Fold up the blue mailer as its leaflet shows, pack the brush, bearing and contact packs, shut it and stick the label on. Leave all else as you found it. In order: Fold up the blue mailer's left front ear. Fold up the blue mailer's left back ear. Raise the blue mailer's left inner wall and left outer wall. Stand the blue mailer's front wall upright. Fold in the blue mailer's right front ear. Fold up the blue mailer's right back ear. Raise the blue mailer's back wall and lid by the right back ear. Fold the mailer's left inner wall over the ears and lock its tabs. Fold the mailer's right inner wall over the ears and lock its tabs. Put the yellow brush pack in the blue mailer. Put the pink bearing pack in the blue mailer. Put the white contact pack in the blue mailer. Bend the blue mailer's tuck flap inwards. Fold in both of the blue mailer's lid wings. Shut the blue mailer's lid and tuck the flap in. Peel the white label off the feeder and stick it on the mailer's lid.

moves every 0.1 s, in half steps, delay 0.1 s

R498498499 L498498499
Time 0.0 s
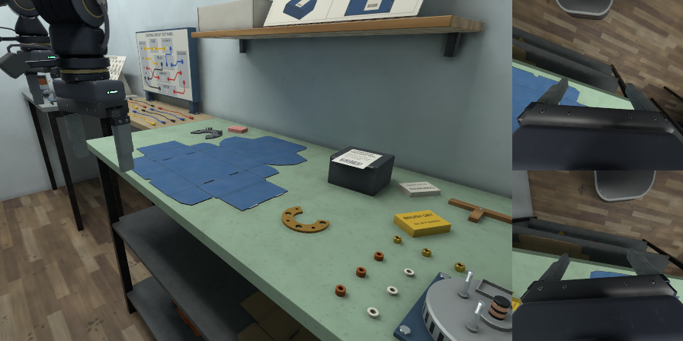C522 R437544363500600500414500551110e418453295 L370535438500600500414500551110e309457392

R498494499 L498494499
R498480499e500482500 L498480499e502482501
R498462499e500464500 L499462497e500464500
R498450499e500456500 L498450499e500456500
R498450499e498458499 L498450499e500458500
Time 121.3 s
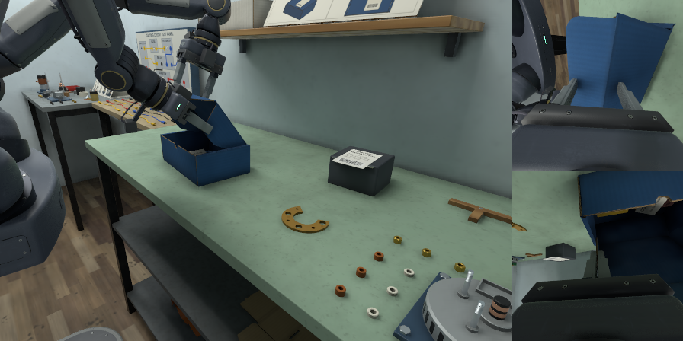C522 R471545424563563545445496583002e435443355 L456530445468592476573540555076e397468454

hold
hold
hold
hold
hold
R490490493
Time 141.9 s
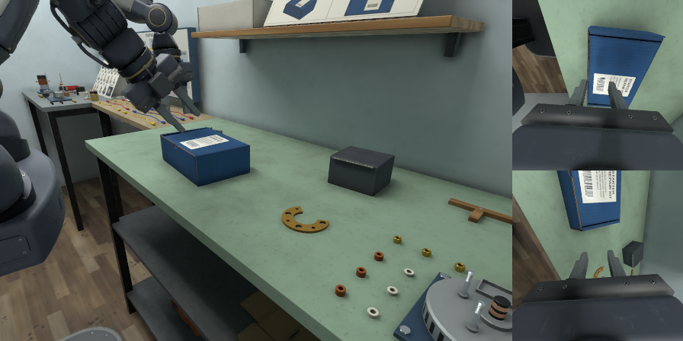C522 R465536404549579537563438547044e425438325 L444541451510599486580500560048e367450461

L423482574515500510500
L431482566514500512500
L443486555512500511500
L468492529
hold
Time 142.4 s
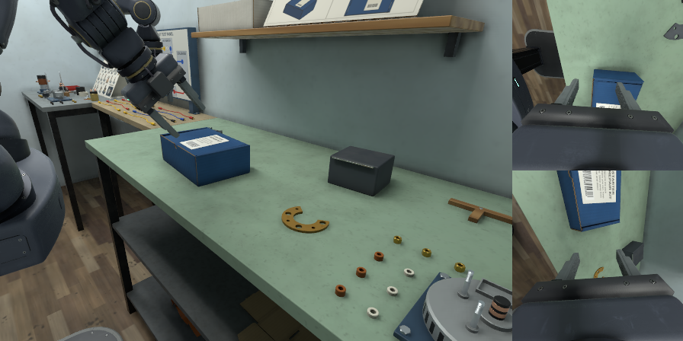C522 R464536405549579537563438547070e425438325 L426537470501600499580500559070e354445460

hold
hold
L498498499
hold
R499500497
hold
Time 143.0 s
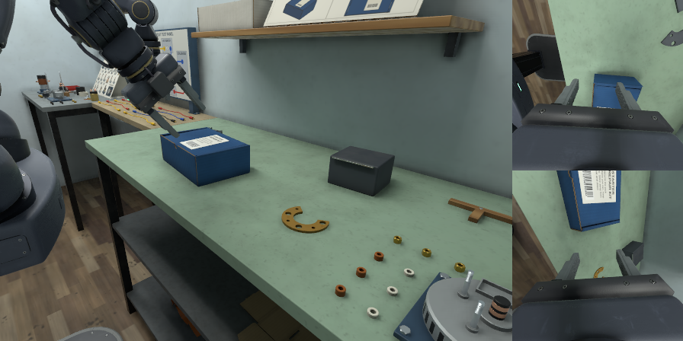C522 R465536405549579537563438547070e425438325 L424536471500600500580500560070e354445460

hold
hold
hold
hold
hold
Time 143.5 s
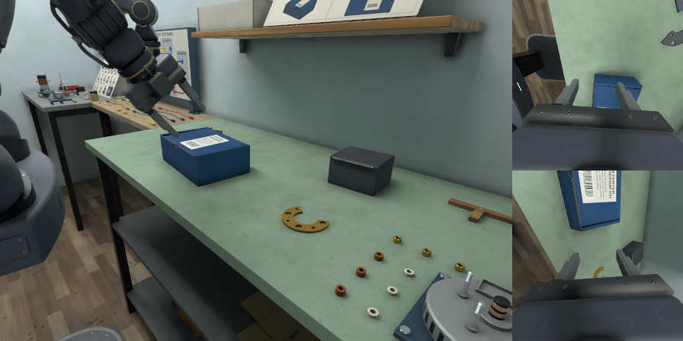C522 R465536404549579537563438547070e425438325 L424536471500600500580500560070e354445460

hold
hold
hold
hold
hold
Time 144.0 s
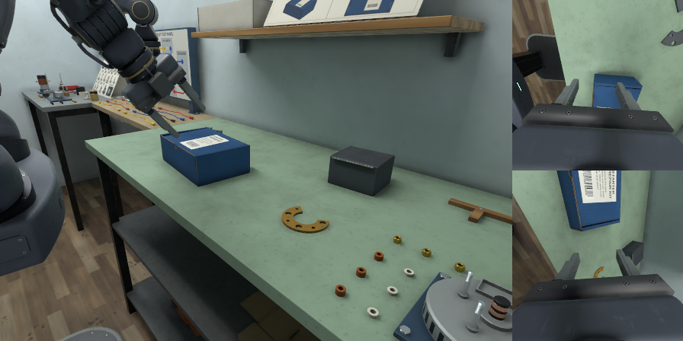C522 R465536404549579537563438547070e425438325 L424536471500600500580500560070e354445460

done
